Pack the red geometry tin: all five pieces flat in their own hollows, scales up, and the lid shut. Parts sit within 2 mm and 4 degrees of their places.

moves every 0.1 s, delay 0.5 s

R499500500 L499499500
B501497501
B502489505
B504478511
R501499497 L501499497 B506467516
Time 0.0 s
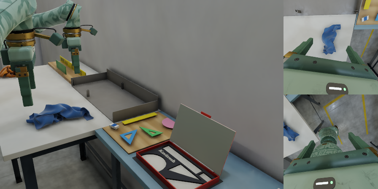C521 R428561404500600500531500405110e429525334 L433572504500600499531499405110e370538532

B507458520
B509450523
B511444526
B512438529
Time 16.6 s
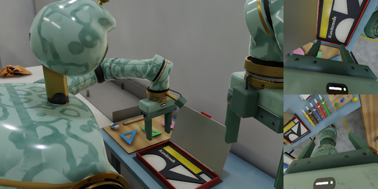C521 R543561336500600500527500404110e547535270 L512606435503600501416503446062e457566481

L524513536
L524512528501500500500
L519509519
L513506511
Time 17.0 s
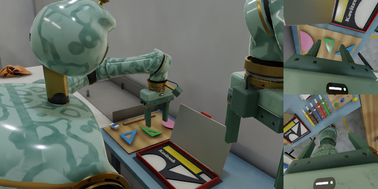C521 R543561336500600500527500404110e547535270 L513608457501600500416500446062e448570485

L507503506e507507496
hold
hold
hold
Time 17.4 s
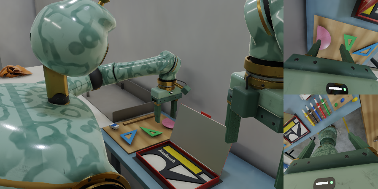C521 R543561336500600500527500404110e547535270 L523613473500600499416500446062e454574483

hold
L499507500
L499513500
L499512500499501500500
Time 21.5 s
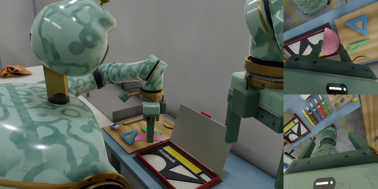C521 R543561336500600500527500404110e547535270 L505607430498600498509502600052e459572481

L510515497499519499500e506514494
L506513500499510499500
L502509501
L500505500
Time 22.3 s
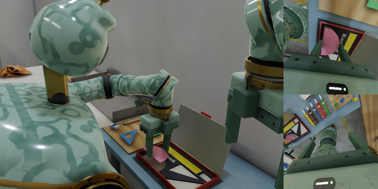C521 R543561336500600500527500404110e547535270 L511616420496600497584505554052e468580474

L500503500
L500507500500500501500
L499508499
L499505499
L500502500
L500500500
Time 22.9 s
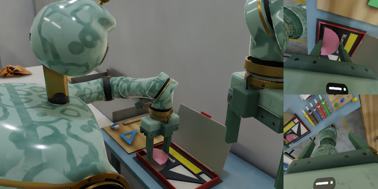C521 R543561336500600500527500404110e547535270 L511617420497600497584504554052e468581474

hold
hold
hold
hold
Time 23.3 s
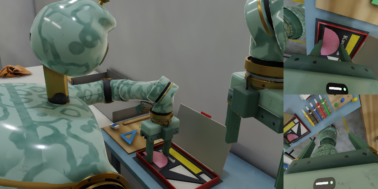C521 R543561336500600500527500404110e547535270 L511620420496600497584505554052e468584474

hold
L499500500500500500514
L499500500500500500504
L500499500500500500490
L500499500500500500478
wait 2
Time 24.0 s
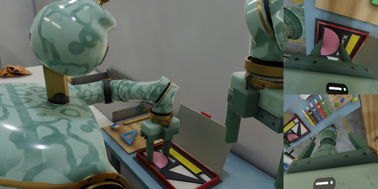C521 R543561336500600500527500404110e547535270 L512620420496600497584505554052e468584474

hold
L499500499
hold
hold
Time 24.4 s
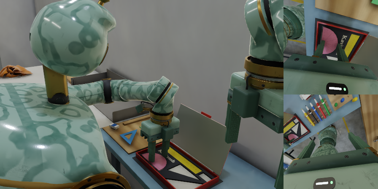C521 R543561336500600500527500404110e547535270 L512620420496600497584505554038e468584474

hold
L500500500500500500497
hold
hold
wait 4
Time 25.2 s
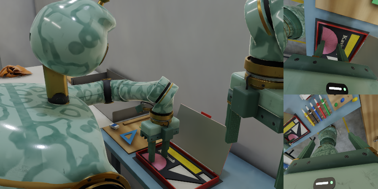C521 R543561336500600500527500404110e547535270 L512620420496600497584505554035e468584474

L499501500500500500496
hold
hold
hold
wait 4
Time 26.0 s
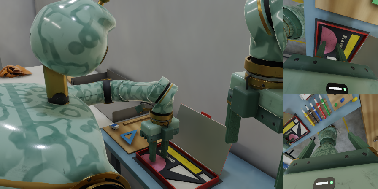C521 R543561336500600500527500404110e547535270 L511620420496600497584505554031e468584474

hold
L500491500
L499483501500498500500
L495483505500489500500
L491487511501478500497
L487490515502468500500
L485492518502463501500
L485494519501462501500
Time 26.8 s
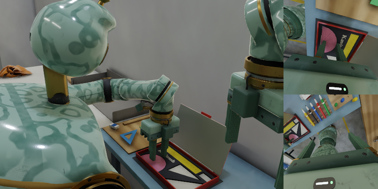C521 R543561336500600500527500404110e547535270 L512618420496600497584505554031e468583474

L485496519501462500500
L484497519502461500500
L484496519502461500500
L485496519501461500500
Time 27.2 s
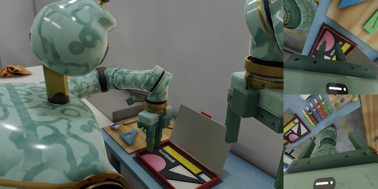C521 R543561336500600500527500404110e547535270 L507613425497600498558504581028e463574478

L485497519501461501500
L484498519501462501500
L484498519501462500500
L485499519501461500500
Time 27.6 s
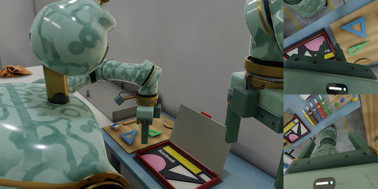C521 R543561336500600500527500404110e547535270 L501611434498600498503502600028e452567483

L485499519501461500500
L485499519501462500500
L484499519501462500500
L484499519501461501500
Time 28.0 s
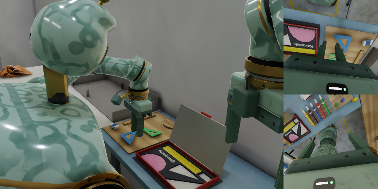C521 R543561336500600500527500404110e547535270 L494610442498600498446501584028e439562487

L485500519501461501500
L485501519501462500500
L485501519501461500500
L485501518501461500500
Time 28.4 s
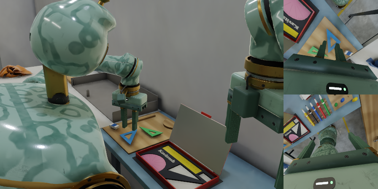C521 R543561336500600500527500404110e547535270 L488610451499600498408500540028e427560488

L485502518501463500500
L486503517501466500500
L488504515501470500500
L491506510501479500500
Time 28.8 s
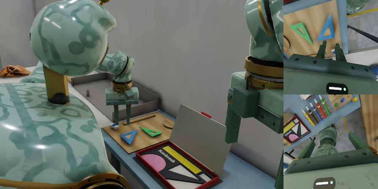C521 R543561336500600500527500404110e547535270 L481610460500600499402499481028e416560487

L494506506500487500500
L497503503500493500500
hold
hold
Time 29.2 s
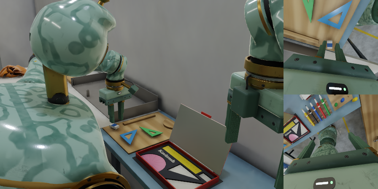C521 R543561336500600500527500404110e547535270 L475612467500600500427500432028e406562486

hold
hold
L500507499500501500500
L500513499499502500500
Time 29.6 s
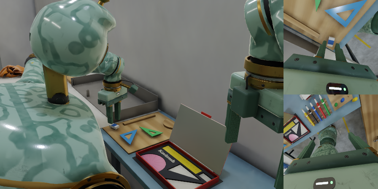C521 R543561336500600500527500404110e547535270 L473614470500600500440500420028e402563485

L499512500
L499508500
hold
hold
hold
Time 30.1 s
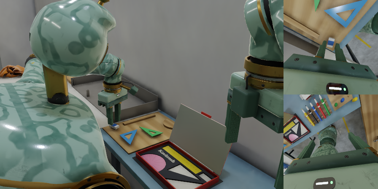C521 R543561336500600500527500404110e547535270 L473616470500600500439500421028e403564485

L500500500500500500488
hold
hold
hold
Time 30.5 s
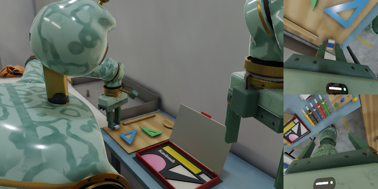C521 R543561336500600500527500404110e547535270 L473619470500600499438499421028e402565485

hold
L499499500500500500496
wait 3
L500494499
L501488498
L508487492501501499500
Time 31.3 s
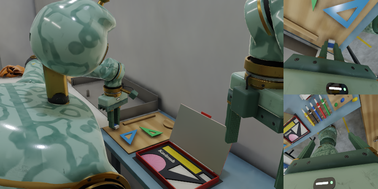C521 R543561336500600500527500404110e547535270 L473619470500600499438499421019e402565485

L517488483501502499500
L526490474501503498500
L533492467502505498500
L535494465502505498500e548482502
L536496464501505497500e548482498
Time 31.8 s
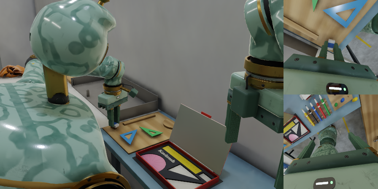C521 R543561336500600500527500404110e547535270 L473616470500600499438499421019e403564485

L537496464501505497500
L537497463501505497500
L537498463501505497500
L536498464502505497500
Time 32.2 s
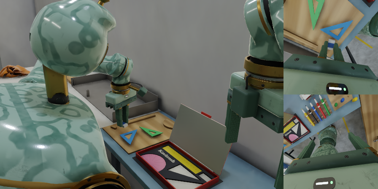C521 R543561336500600500527500404110e547535270 L484612459502600502435503424019e417559487

L536498464502505497500
L536499464502505497500
L537500464501505497500
L537500464501505497500
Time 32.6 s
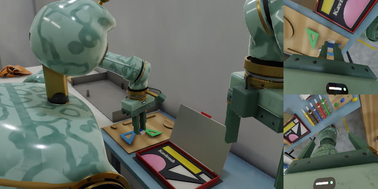C521 R543561336500600500527500404110e547535270 L500610443505600504429506430019e439551485

L537500464502505496500
L536501464502505496500
L535503465502505497500
L534505467502505498500
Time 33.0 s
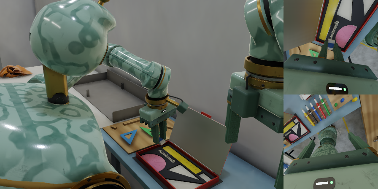C521 R543561336500600500527500404110e547535270 L515610427508599507424511435019e461548476

L527506474502504498500
L519508482501503498500
L510509491
L503508498
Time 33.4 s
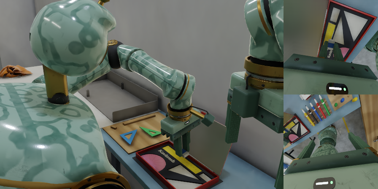C521 R543561336500600500527500404110e547535270 L531610412512599509420515442019e478547462

L500505501500500499500
hold
hold
hold
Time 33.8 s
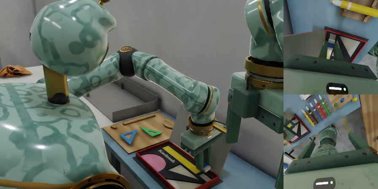C521 R543561335500600500527500404110e547535270 L543613400515598511417518447019e489550449

hold
L499504500499500500500
L499508499
L499507499
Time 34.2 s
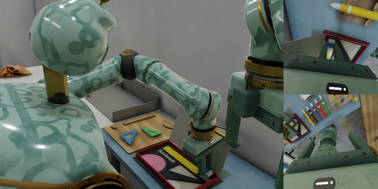C521 R543561336500600500527500404110e547535270 L544616399516598510417519447019e490552449

L499505499
hold
hold
hold
hold
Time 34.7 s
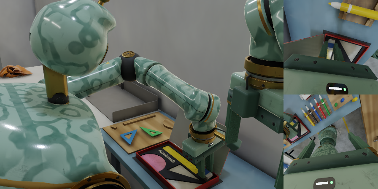C521 R543561336500600500527500404110e547535270 L544618399516598510417518447019e490554449

hold
hold
hold
L500500501
hold
L500500500
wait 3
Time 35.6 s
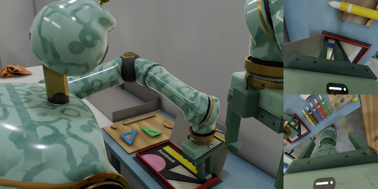C521 R543561336500600500527500404110e547535270 L544619399516598509417518447019e490554449

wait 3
L499499500500501500514
L499499500500501500503
hold
hold
L500500500
hold
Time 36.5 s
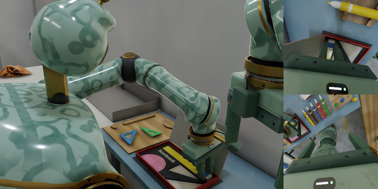C521 R543561336500600500527500404110e547535270 L544619399516598509417518447019e490555449

hold
hold
hold
L499491500
L497483499499499500500
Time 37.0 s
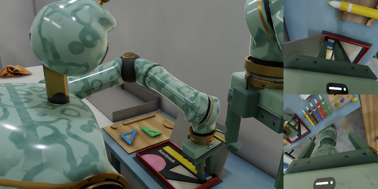C521 R543561336500600500527500404110e547535270 L544619399516598509417518448022e490555449

L485483498499498501500
L473487500499497501530
L465491512498493501500
L462492525497490502500
L464494536496489503500
L468497541496488504500
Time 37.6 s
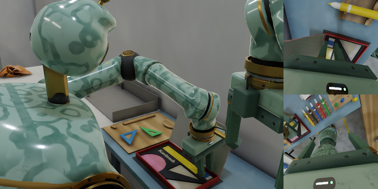C521 R543561336500600500527500404110e547535270 L543616399516598509417518447022e489552450

L472498544497488504500
L475499545497488504500e462506530
L477501547498488504500
L480502549498488504500
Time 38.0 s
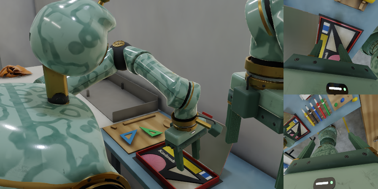C521 R543561336500600500527500404110e547535270 L530611404514599507422515439052e481546458

L483503548498489503500
L486504548498489503500
L491506544498490503500
L496508538499492503500
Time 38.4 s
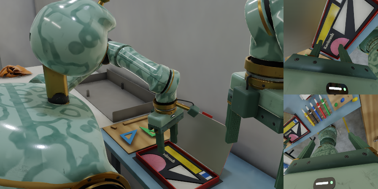C521 R543561336500600500527500404110e547535270 L518610423508600504434508426052e464547473

L501508526500495502500
L504506515
L503503507
hold
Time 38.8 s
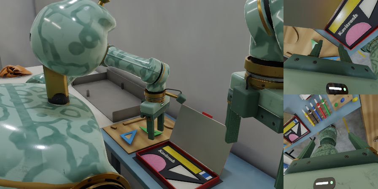C521 R543561336500600500527500404110e547535270 L511612444503600501447503415052e448551482

hold
L500499500
hold
hold
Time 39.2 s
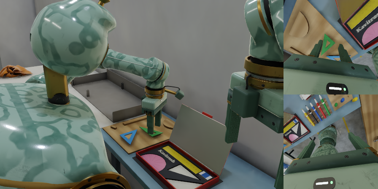C521 R543561336500600500527500404110e547535270 L511615456500600500454500411052e444554484

hold
L499506499499500500500
L499512499
L499512500
L499508500
hold
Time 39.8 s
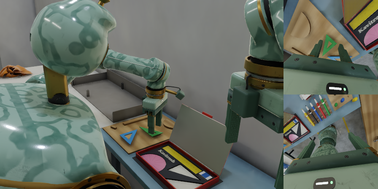C521 R543561336500600500527500404110e547535270 L511615457500600500454500411052e444554484

hold
L500500500500500500488
hold
hold
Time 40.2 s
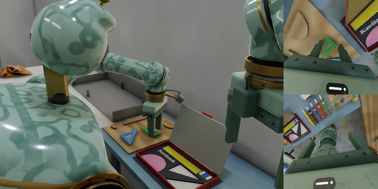C521 R543561336500600500527500404110e547535270 L511619457500600499454499411052e444556485

L500499499500500500496
hold
L499500500
hold
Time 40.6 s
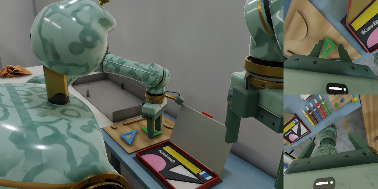C521 R543561336500600500527500404110e547535270 L511620457500600499454499411042e444557485

hold
hold
L500494500
L498488498500501500500
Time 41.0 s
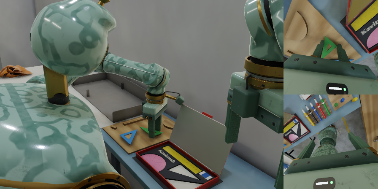C521 R543561336500600500527500404110e547535270 L511620457500600499454499411042e445557485

L491484490500506500500
L485483481500514500500
L486483475500525500500
L491486472500533500500
L496490473500538501500
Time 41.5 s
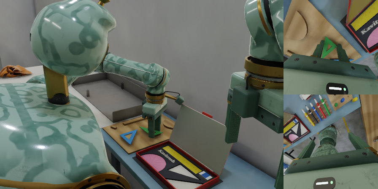C521 R543561336500600500527500404110e547535270 L511619457500600499454499411042e444557485

L500492475500539501500
L502494477500538500500
L503495478500537500500
L504496479500537500500
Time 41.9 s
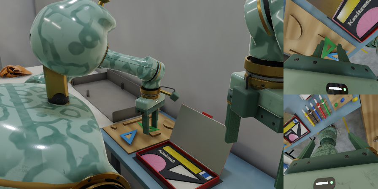C521 R543561336500600500527500404110e547535270 L506612450501600499436500423042e442553484

L505497479500537500500
L506498480500538500500
L507498481500538500500
L508499481500538500500
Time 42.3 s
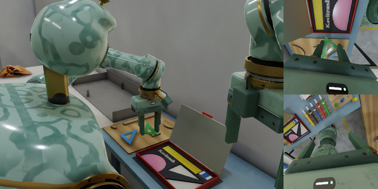C521 R543561336500600500527500404110e547535270 L506608439500600500404500471042e448554483

L509499481500538500500
L509500481500538499500
L509501482500537499500
L510502483500537500500
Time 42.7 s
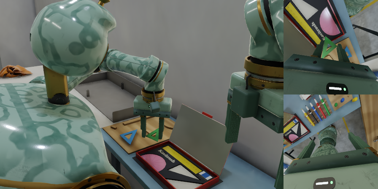C521 R543561336500600500527500404110e547535270 L508607430500600500404500528042e456556480

L511503483500538500500
L512504484500538500500
L513505484500538500500e519522485
L514508486500537500500e518525484
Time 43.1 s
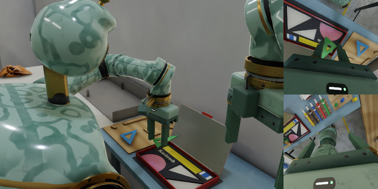C521 R543561336500600500527500404110e547535270 L512607421500600500436500577042e465561476

L516511488501535499500e516525484
L516513493501527499500e511524487
L514515498500518500500
L508513500500509500500
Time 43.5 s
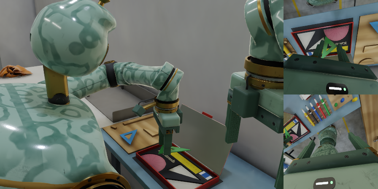C521 R543561336500600500527500404110e547535270 L517608414500600500489500599042e474567471

L503510500
L500504500500500499500
L499501500
hold
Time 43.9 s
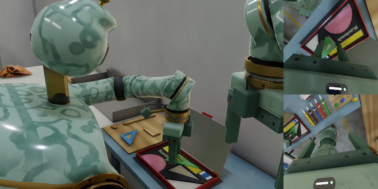C521 R543561336500600500527500404110e547535270 L524613409500600500538500592042e481578464

hold
hold
hold
hold
